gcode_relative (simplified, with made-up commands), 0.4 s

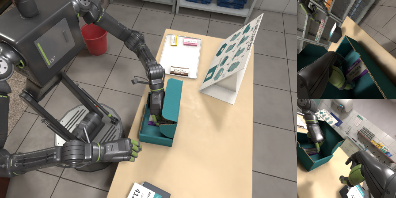R 554 -174 974, 32 28 -91, 66 62 42, 27, tips 15 18 124, 15 76 125, 6 44 75, -10 40 66, -21 39 59. L 549 71 853, 33 11 -94, -33 94 -1, 46, tips 14 -4 125, 15 -89 125, 6 -43 68, -10 -41 59, -22 -40 54. Base. Camera 748 -392 1759, -28 48 -83, 86 50 0

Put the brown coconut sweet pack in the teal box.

T1 G91 G1 X0.0 Y0.0 Z0.0 A0.0 B0.0 C0.0 S26.4
T2 G91 G1 X-36.9 Y23.8 Z49.9 A-0.7 B0.3 C6.9 S46.2
T2 M100 (index) -0.1 1.4 0.1
T2 M100 (middle) 0.0 -0.3 1.6
T2 M100 (ring) 0.1 0.6 3.3
T2 M100 (little) -0.1 0.5 2.8
